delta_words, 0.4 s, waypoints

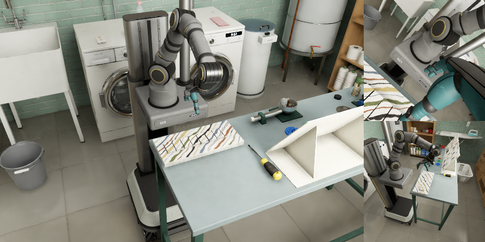R 35 636 929, -1 100 0, -38 0 93, 81, tips 13 -10 103, 18 89 104, 4 89 105. Base. Camera 823, 0 61 79, 100 1 0

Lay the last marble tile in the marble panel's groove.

done
